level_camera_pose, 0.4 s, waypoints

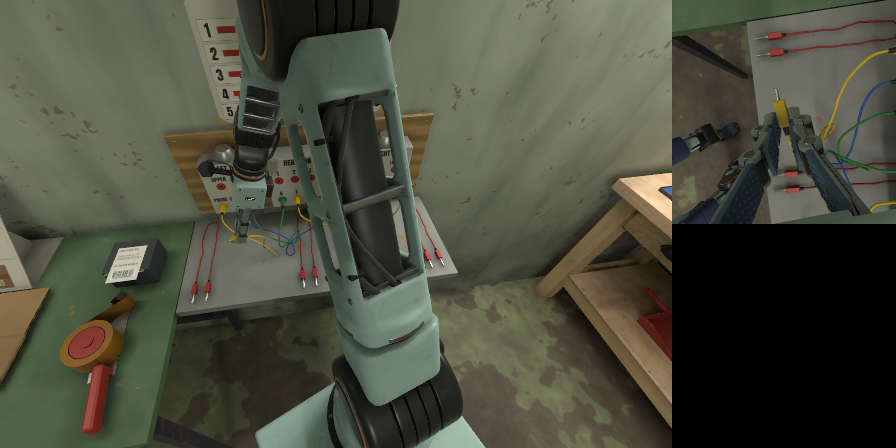R -228 542 461, -30 95 -7, -29 -2 96, 12. Camera 749, 0 74 67, 100 0 0
R443636365470595493471498596012

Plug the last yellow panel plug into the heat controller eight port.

R458630373472595510531499595000
